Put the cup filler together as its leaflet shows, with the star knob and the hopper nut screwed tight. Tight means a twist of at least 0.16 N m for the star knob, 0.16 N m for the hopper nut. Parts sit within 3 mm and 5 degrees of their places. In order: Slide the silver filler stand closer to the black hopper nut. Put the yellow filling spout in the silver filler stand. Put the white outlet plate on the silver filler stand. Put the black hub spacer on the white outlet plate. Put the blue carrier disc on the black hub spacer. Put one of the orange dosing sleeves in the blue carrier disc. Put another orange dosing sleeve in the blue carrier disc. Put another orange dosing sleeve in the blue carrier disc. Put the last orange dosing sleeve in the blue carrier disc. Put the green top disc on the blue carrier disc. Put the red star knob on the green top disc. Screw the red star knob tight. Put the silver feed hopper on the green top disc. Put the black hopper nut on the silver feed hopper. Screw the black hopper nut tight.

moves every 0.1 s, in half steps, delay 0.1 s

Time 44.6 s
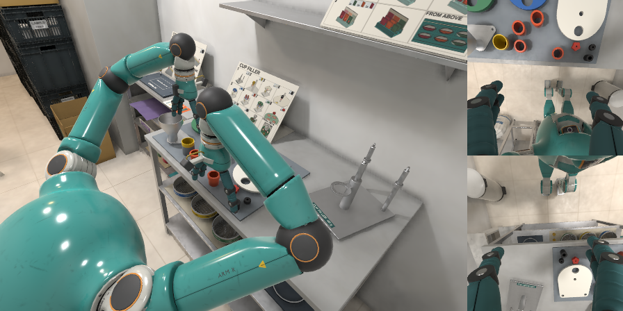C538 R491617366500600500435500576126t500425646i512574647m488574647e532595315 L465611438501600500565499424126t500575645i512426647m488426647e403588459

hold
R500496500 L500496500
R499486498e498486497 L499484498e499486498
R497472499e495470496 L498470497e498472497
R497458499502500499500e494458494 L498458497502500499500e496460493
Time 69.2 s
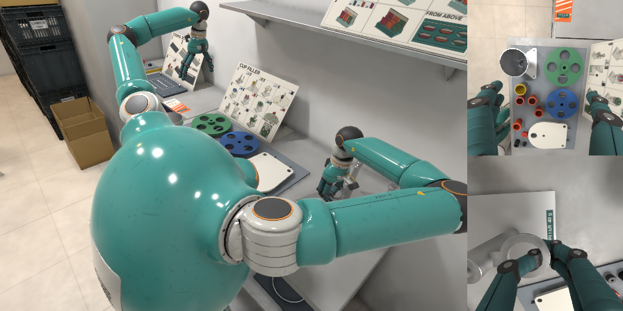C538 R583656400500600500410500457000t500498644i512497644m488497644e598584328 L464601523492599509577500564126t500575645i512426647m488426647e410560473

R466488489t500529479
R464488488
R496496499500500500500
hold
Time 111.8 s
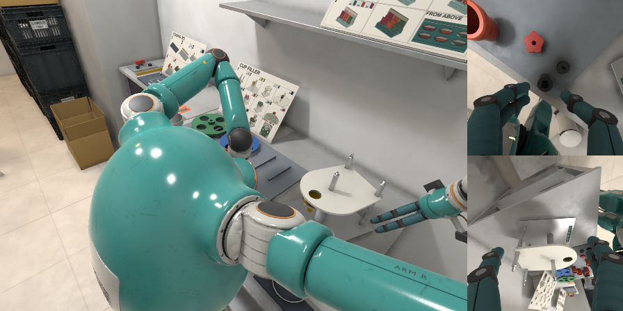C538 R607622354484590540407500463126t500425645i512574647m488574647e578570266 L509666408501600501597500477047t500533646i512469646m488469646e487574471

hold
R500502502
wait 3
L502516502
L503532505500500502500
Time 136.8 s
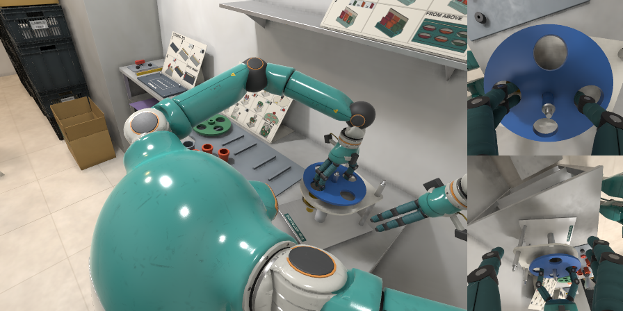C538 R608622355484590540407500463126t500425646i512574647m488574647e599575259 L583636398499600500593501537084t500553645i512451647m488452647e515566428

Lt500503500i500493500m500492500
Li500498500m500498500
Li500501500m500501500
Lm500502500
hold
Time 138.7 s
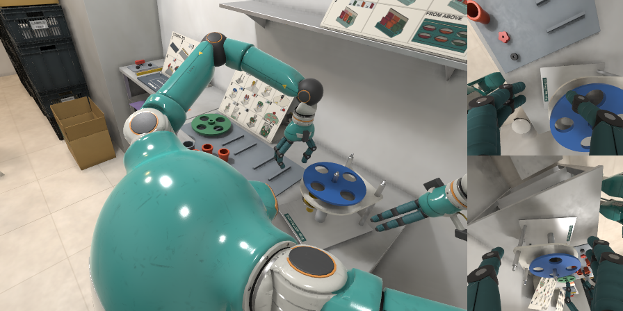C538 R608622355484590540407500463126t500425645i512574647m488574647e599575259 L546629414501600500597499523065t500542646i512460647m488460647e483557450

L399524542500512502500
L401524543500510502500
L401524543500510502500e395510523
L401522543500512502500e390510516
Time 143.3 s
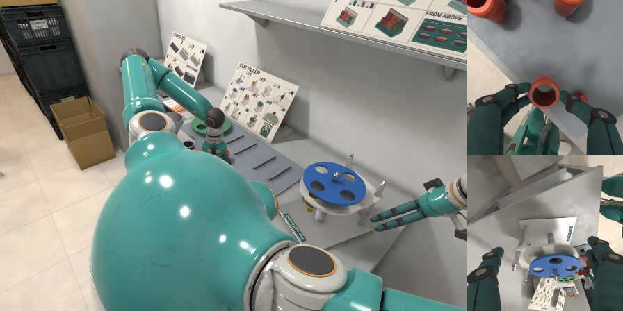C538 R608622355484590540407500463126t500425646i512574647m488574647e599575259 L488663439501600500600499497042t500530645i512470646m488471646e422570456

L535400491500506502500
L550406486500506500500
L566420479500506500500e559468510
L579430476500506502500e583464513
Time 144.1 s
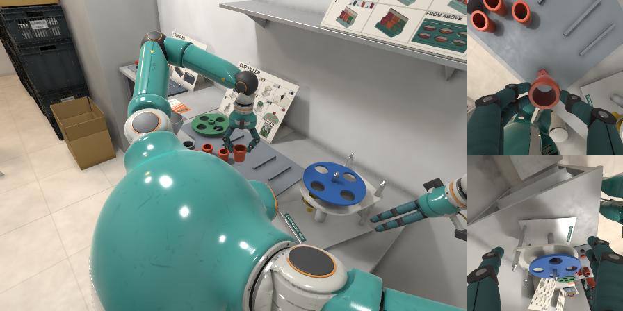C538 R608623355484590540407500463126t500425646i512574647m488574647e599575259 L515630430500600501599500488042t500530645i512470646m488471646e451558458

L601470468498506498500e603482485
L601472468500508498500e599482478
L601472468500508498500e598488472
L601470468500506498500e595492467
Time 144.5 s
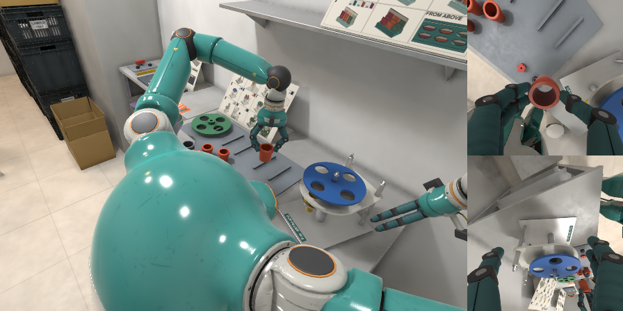C538 R608622355484590540407500463126t500425646i512574647m488574647e599575259 L535624424500600500599500484042t500530645i512470646m488471646e468556455

L599470468500506500500e592494460
L599472468500506500500e591498456
L601470468500506498500e588498449
L603472468500508498500e588504443
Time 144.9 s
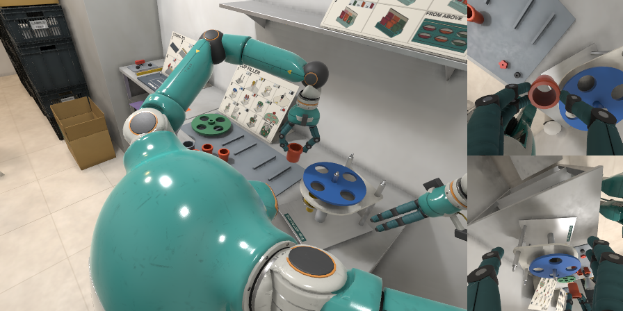C538 R608622355484590540407500463126t500425645i512574647m488574647e599575259 L556618417499600500598501479042t500530645i512470646m488471646e488554446

L600470470500508498500e583506434
L601470468500506498500
L598478470500506498500
L594490471500506500500
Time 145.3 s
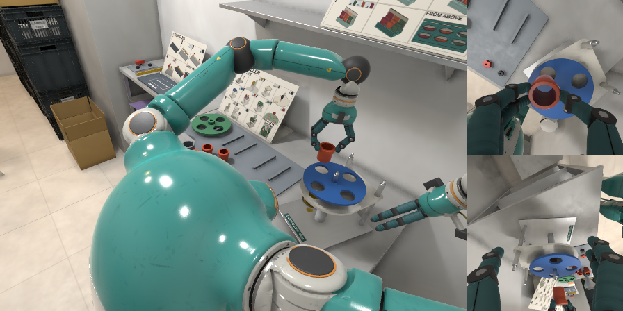C538 R608622355484590540407500463126t500425645i512574647m488574647e599575259 L581611409500600500596500473042t500530645i512470646m488471646e512557427

L581514474500506498500
L563542481502506498500
L539558492502504498500
L517556497500502498500
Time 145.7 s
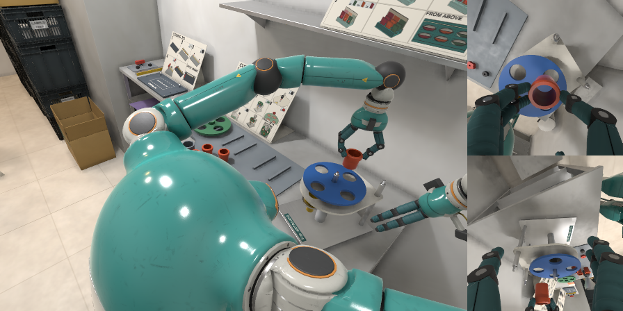C538 R608622355484590540407500463126t500425645i512574647m488574647e599575259 L596614404499600500595501469042t500530645i512470646m488471646e523564413

L506534501
L502512500
hold
hold
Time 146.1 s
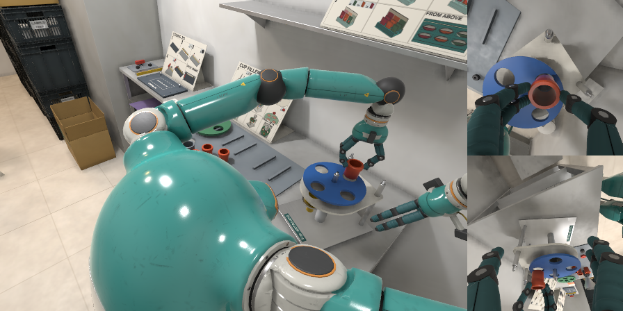C538 R608622355484590540407500463126t500425645i512574647m488574647e599575259 L598622403500600500595500468042t500530645i512470646m488471646e524568412

hold
hold
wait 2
L500508500
L500520502
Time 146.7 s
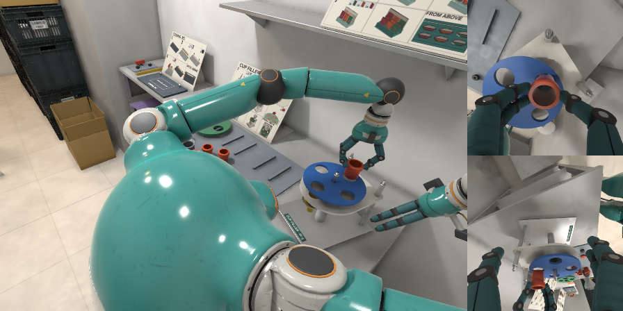C538 R608622355484590540407500463126t500425646i512574647m488574647e599575259 L598622403500600500595500468042t500530645i512470646m488471646e524568413

L500530502
L500534500
L498534500
L500530500
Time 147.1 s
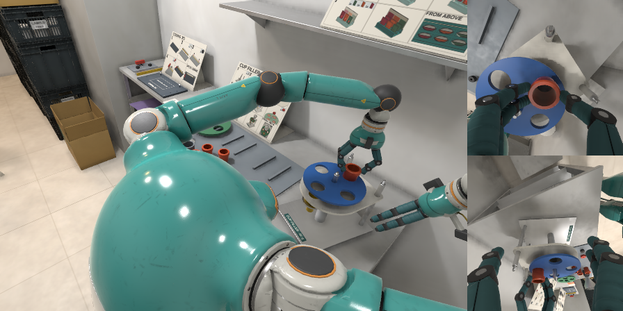C538 R608622355484590540407500463126t500425646i512574647m488574647e599575259 L598628404500600500595500468042t500530645i512470646m488471646e524571415

L500518500
hold
hold
hold
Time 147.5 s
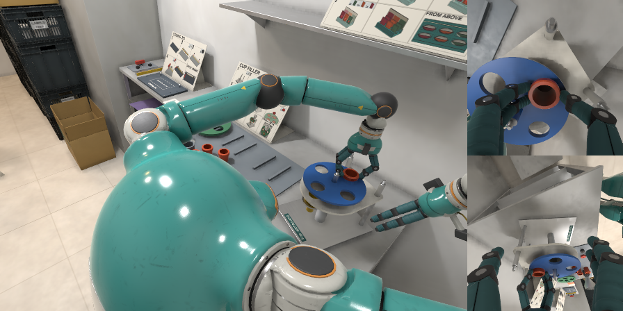C538 R608622355484590540407500463126t500425646i512574647m488574647e599575259 L598632404500600500595500468042t500530645i512470646m488471646e524573415

hold
Lt500493499i500506499m500507499
Lt500501500i500501500m500501500
Lt500501500i500498500m500498500
Lt500502500i500497500m500497500
Lt500503500i500496500m500496500
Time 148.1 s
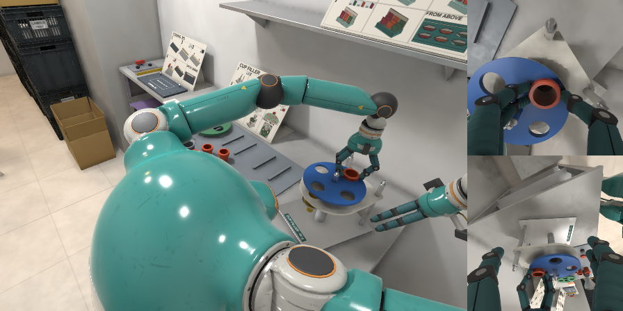C538 R608622355484590540407500463126t500425646i512574647m488574647e599575259 L598632404500600500595500468046t500532645i512469646m488469647e524573415

Lt500507500i500493500m500493500
hold
Li500496500
hold
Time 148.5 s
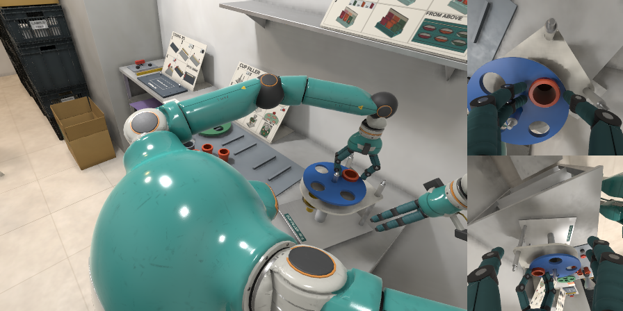C538 R608622355484590540407500463126t500425646i512574647m488574647e599575259 L598632404500600500595500468059t500539645i512462646m488462647e524572415

hold
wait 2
L498476502t500504500i500496500m500496500
L493450505500498500500
L471440521500492500500
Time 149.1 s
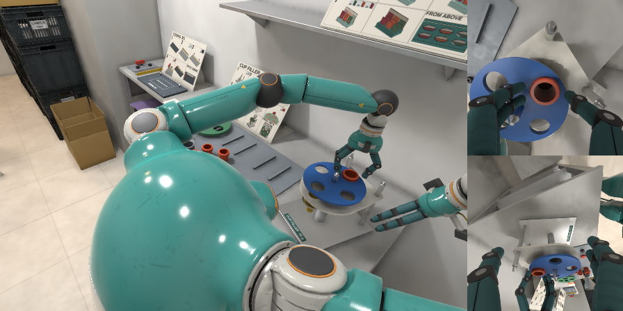C538 R608622355484590540407500463126t500425646i512574647m488574647e599575259 L597626404500600500595500469064t500541645i512460646m488460647e523570415

L445452539500488500500
L425480556500486500500
L416512560500486502500
L413530562500486502500e423486584
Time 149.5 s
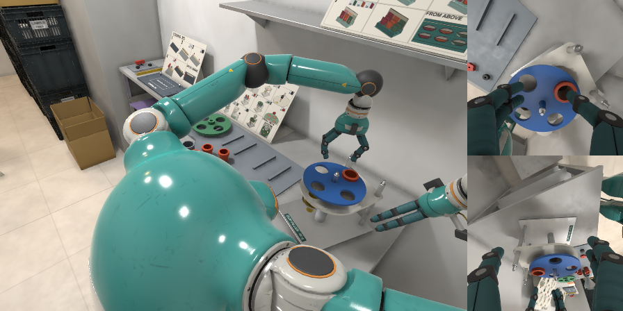C538 R608622355484590540407500463126t500425646i512574647m488574647e599575259 L585621413500600500597500477067t500542645i512459646m488459647e514563427

L414532560500486500500
L412532561500486500500
L412530561500486502500
L413532562500486502500
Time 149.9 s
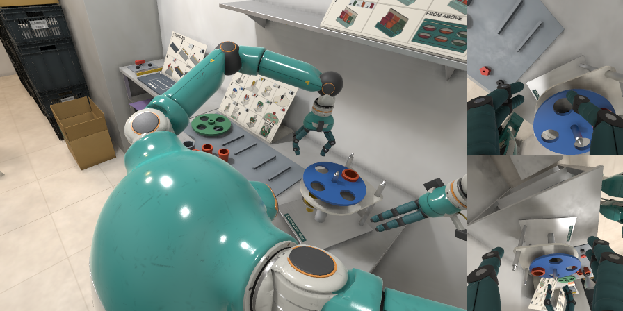C538 R608622355484590540407500463126t500425646i512574647m488574647e599575259 L564629428501600501599500489067t500542645i512459646m488459647e492561447

L413532562500486502500
L416532560500486502500
L414532560500486500500e414506531
L413532562500486500500e411506526
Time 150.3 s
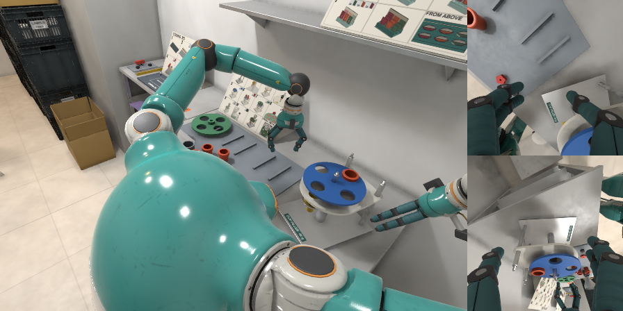C538 R608622355484590540407500463126t500425646i512574647m488574647e599575259 L548635440500600500600500498067t500542645i512459646m488459647e479563455

L413530562500486500500e414508521
L412536561500486502500e414514519
L413532562500486502500e416512511
L414530560500486500500
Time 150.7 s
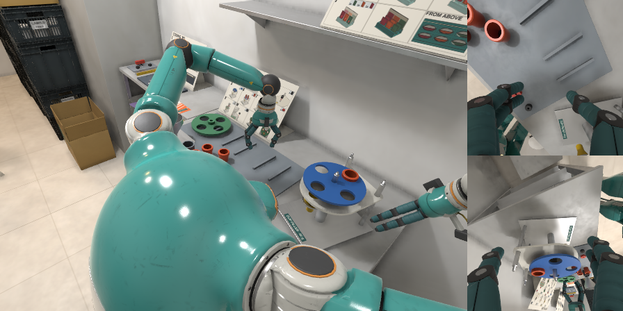C538 R608623355484590540407500463126t500425645i512574647m488574647e599575259 L529642453500600500600500509067t500542645i512459646m488459647e459565460

L413530562500486500500
L414534560500486502500
L415532562500486500500
L416532560500488500500
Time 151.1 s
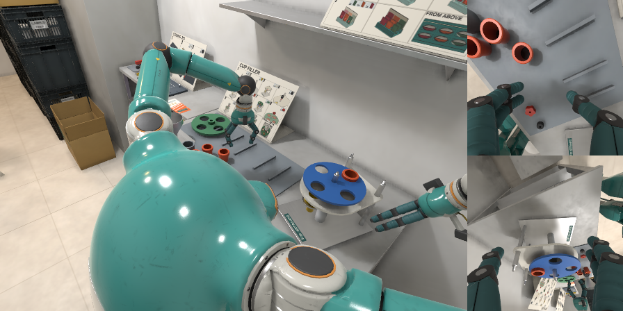C538 R608623355484590540407500463126t500425646i512574647m488574647e599575259 L508650468500600500598500521067t500542645i512459646m488459647e437569460

L423536555500488500500
L445540538500490500500
L472542519
L491526506
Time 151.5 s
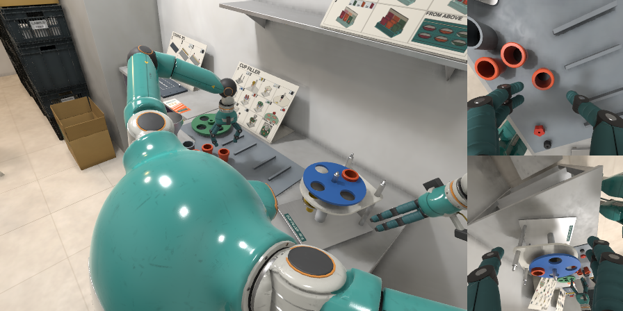C538 R608622355484590540407500463126t500425646i512574647m488574647e599575259 L496658477501600499596500527067t500542645i512459646m488459647e429572459

hold
L500500500
hold
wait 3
L500516500e510496502
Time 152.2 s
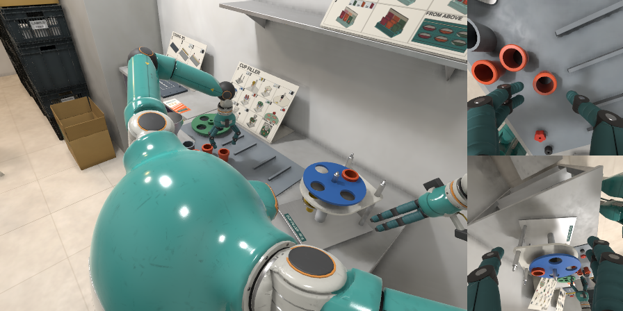C538 R608622355484590540407500463126t500425645i512574647m488574647e599575259 L496659477500600500596500527067t500542645i512459646m488459647e429572459

L500532500e515502505
L502538500e513512507
L500536500
L500532500
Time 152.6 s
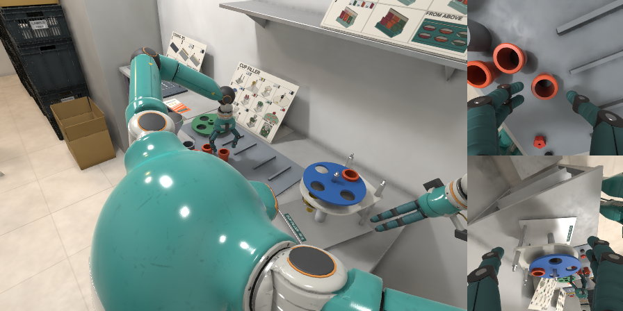C538 R608622355484590540407500463126t500425646i512574647m488574647e599575259 L496666477500600500596500527067t500542645i512459646m488459647e432574460

L498528500
L500516500
hold
hold
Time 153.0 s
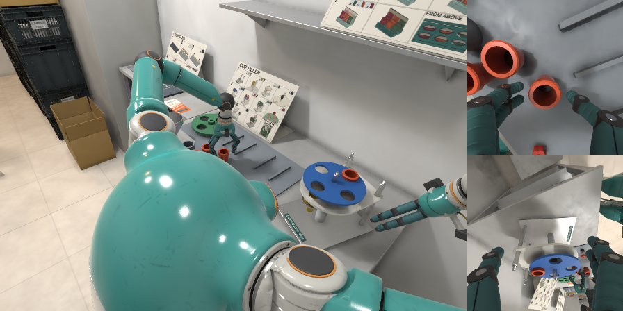C538 R608622355484590540407500463126t500425646i512574647m488574647e599575259 L496671477500600500596500527067t500542645i512459646m488459647e433575461

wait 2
Lt500496500i500504500m500504500
Lt500488500i500512500m500512500
Lt500488500i500512500
Lt500488500i500512500m500512500
Lt500499500i500501500m500501500
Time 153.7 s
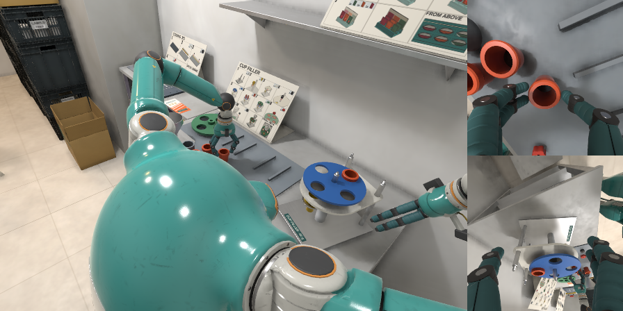C538 R608622355484590540407500463126t500425646i512574647m488574647e599575259 L496671477500600500596500527046t500532646i512469647m488469647e433575461

Lt500496499i500503499m500503499
Lt500490497i500508498m500507498
Lt500484495i500512497m500511497
Lt500485496
Lt500485497i500513498m500511498
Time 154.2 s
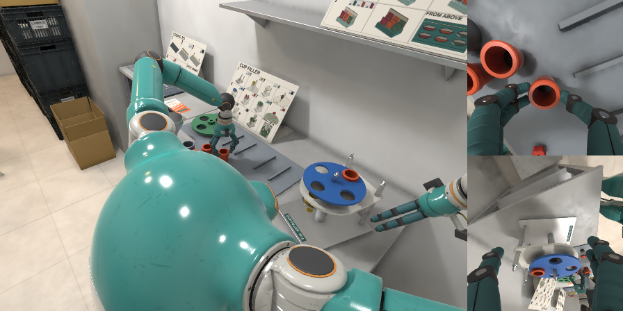C538 R608622355484590540407500463126t500425646i512574647m488574647e599575259 L496671477500600500596500527043t500530645i512470646m488470646e433575461

hold
hold
L500474500t500485496i500513497m500511498
L505446497
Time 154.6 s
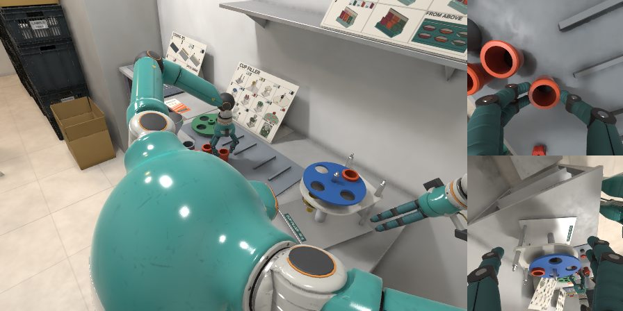C538 R608623355484590540407500463126t500425646i512574647m488574647e599575259 L496669477500600500596500527043t500530645i512470647m488471646e432574460

L513422488
L523410478
L538410463
L551424450e529474500
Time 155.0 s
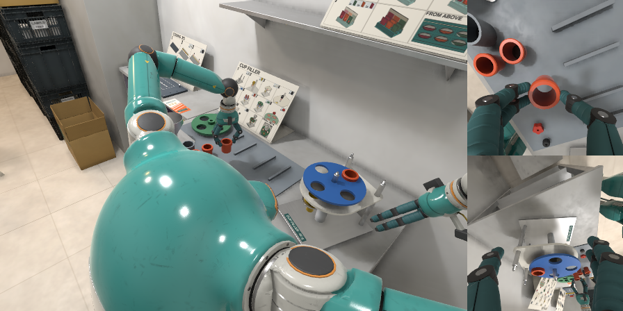C538 R608622355484590540407500463126t500425646i512574647m488574647e599575259 L500650472501600500596499527042t500530645i512470647m488471646e430569459

L564442438e548474504
L571454433e560480506
L572462429e569480504
L574466428500500500500
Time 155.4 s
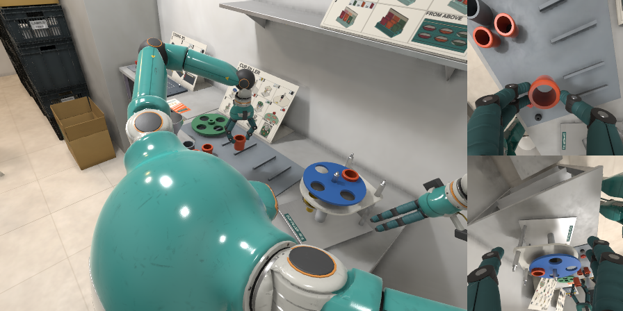C538 R608623355484590540407500463126t500425645i512574647m488574647e599575259 L513641460500600500596500527042t500530645i512470647m488471646e439565459

L575466426
L572468427
L574466428
L574466428
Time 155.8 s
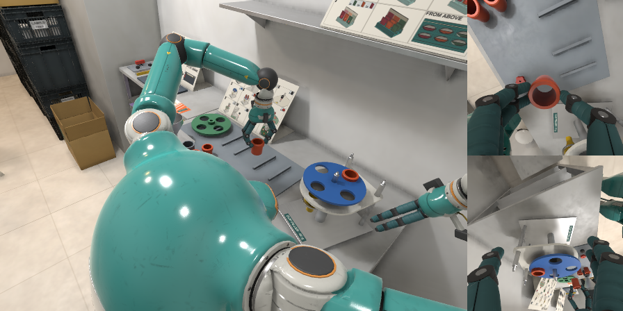C538 R608622355484590540407500463126t500425646i512574647m488574647e599575259 L531632442500600500596500527042t500530645i512470647m488471646e460560458

L574466428e585476475
L574466428e586474469
L574466428
L572468427
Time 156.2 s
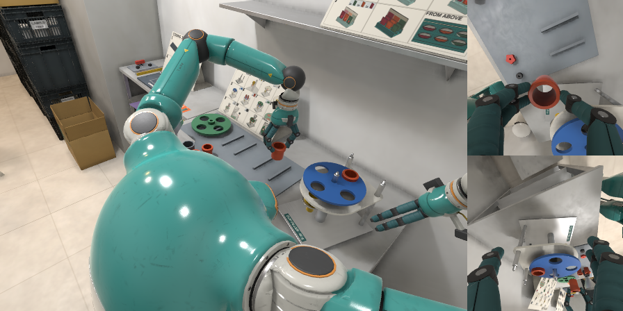C538 R608623355484590540407500463126t500425646i512574647m488574647e600575259 L547625426500600500596500527042t500530645i512470647m488471646e478556452

L575462426
L574466428
L574468428
L574468428
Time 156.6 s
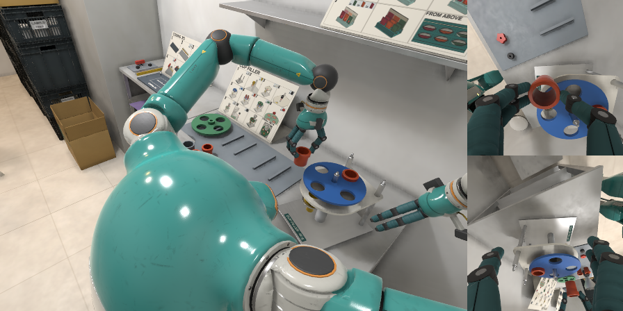C538 R608622355484590540407500463126t500425645i512574647m488574647e599575259 L563617410500600500596500527042t500530645i512470647m488471646e496553441

L574466428
L574466428e568490420
L572472427
L570482429
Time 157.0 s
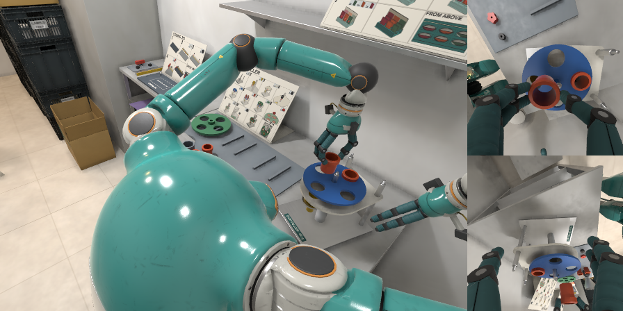C538 R608622355484590540407500463126t500425646i512574647m488574647e599575259 L577611396500600500596500527042t500530645i512470647m488471646e507552429

L560516439
L548542455
L528556475
L511552488
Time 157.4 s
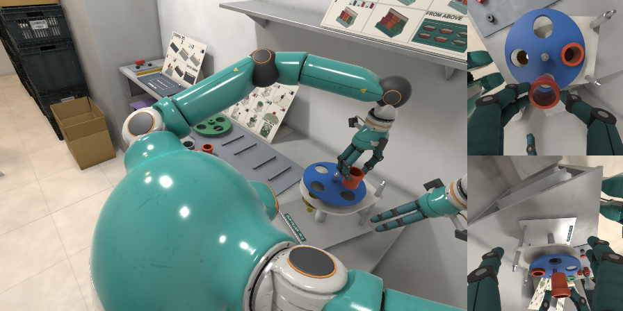C538 R608623355484590540407500463126t500425646i512574647m488574647e599575259 L589617384500600500596500527042t500530645i512470647m488471646e521558413

L502532498
hold
hold
hold
hold
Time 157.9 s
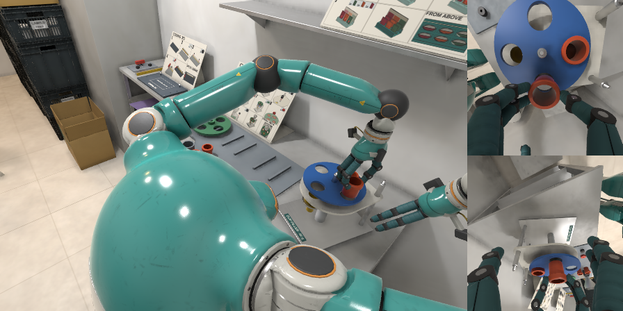C538 R608622355484590540407500463126t500425645i512574647m488574647e599575259 L590621383500600500596500527042t500530645i512470647m488471646e521560413

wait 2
L498508500502500500500
L498514500
L498518500
L500520500
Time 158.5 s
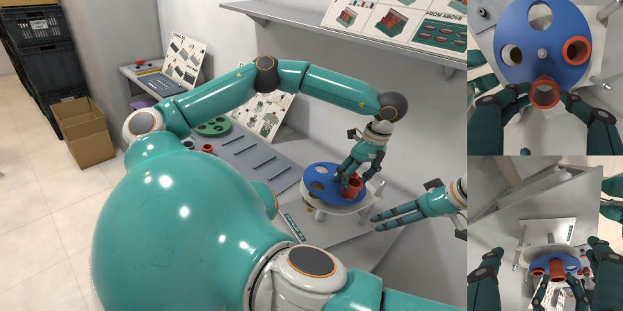C538 R608622355484590540407500463126t500425646i512574647m488574647e599575259 L589623383500600501596500527042t500530645i512470647m488471646e521561413

L500528500
L500534500
L500530500
L500522500
